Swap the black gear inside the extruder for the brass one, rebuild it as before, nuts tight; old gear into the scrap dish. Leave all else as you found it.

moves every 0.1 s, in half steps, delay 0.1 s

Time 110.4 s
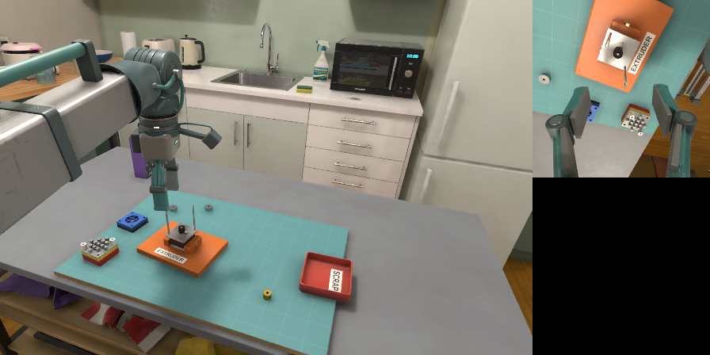C528 R459582389500600500502500400063e453528366

R513514501
hold
hold
R500502500
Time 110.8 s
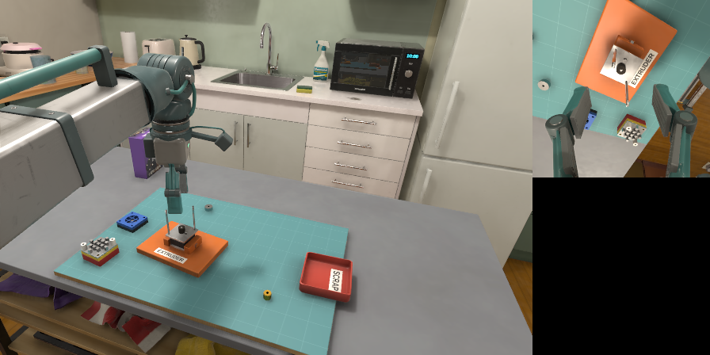C528 R462584390500600500508500400063e456530366

hold
hold
R500510500500500500466
R500522500
R500538500
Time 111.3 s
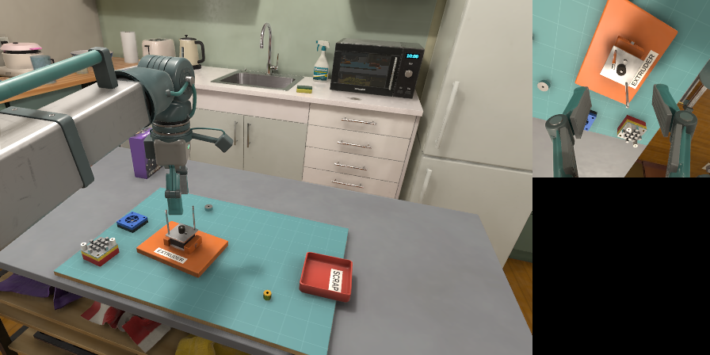C528 R462585390500600500508500400063e455531366

R500550500
R499556501
R499558501
R500550500
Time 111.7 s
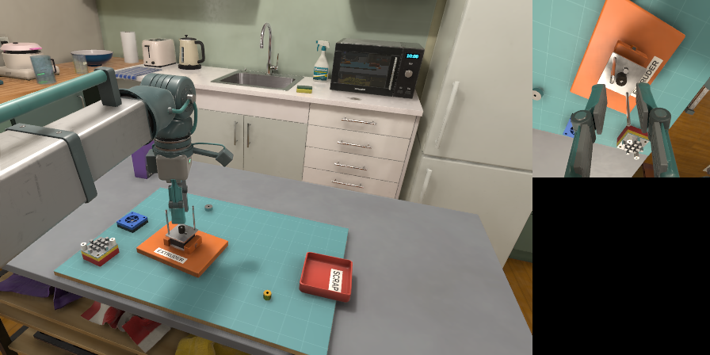C528 R462594390500600500508500400029e455538366

R500540500
R500526500
hold
R500504500
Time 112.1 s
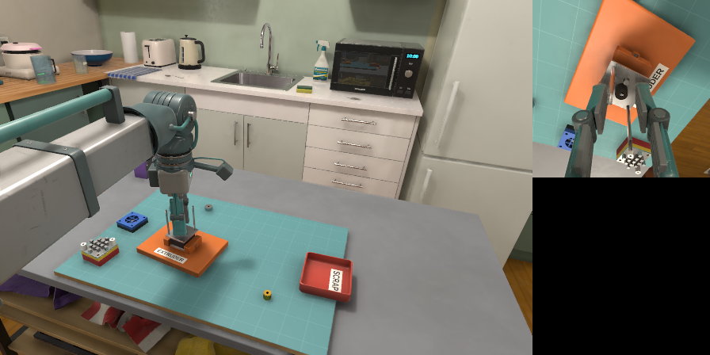C528 R462599390500600500508500400029e455543366

hold
hold
R500500500500500500471
hold
hold
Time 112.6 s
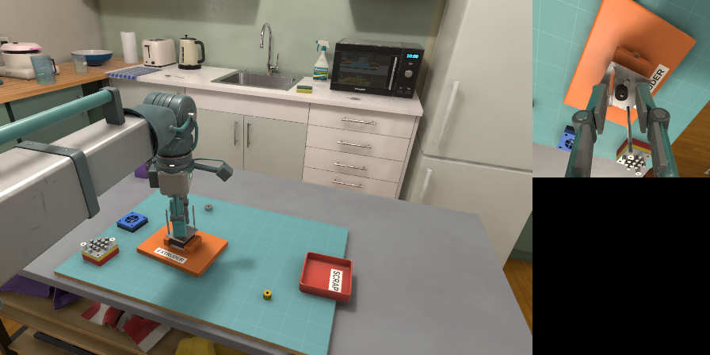C528 R462599390500600500508500400025e455543366

hold
hold
hold
hold
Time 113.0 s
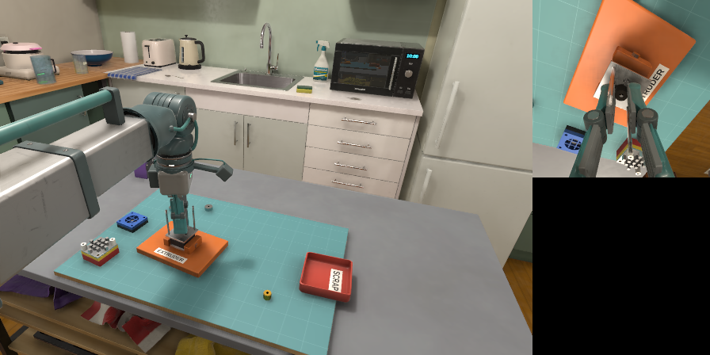C528 R462599390500600500508500400012e455543366

hold
R500496500
R500490500
R500482500
R500476500
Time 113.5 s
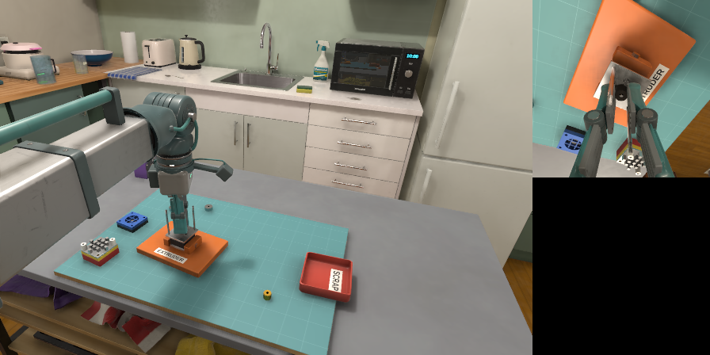C528 R462599390500600500508500400012e455542366

R500470500
R500470500
R500466500
R500470500
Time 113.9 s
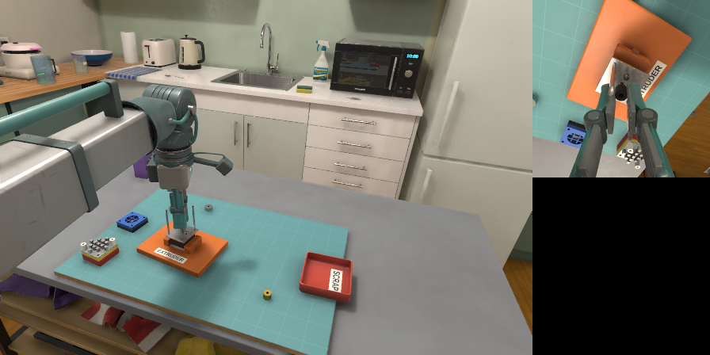C528 R462595390500600500508500400012e455540366

R500482500
R500490500
R500498500
hold
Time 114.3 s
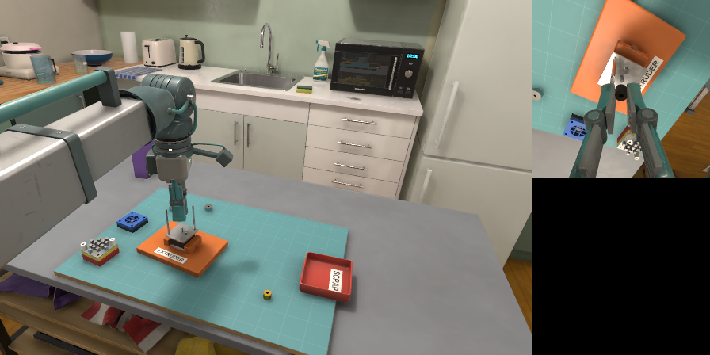C528 R462591390500600500508500400012e455536366

hold
R500490500
R501474499
R503448497
R513432496
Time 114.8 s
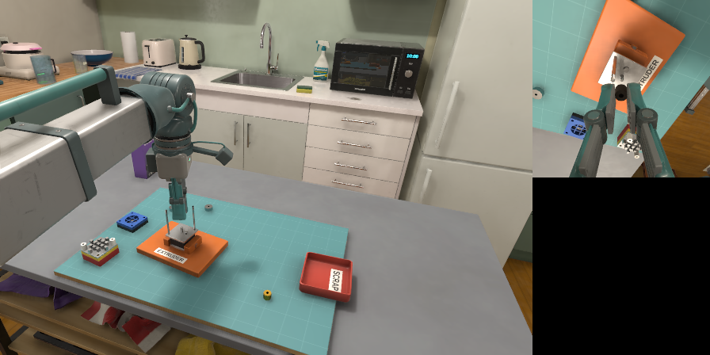C528 R462589390500600500508500400012e456533366

R548444488
R586472477
R614502471
R628520468
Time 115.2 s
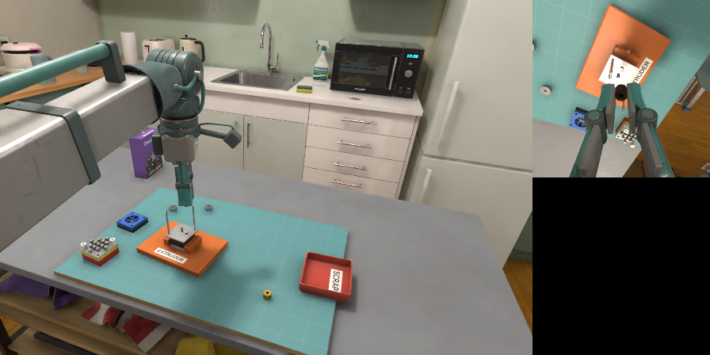C528 R468581388500600500508500400012e461528365

R631530465
R634534465
R635536464
R635536464
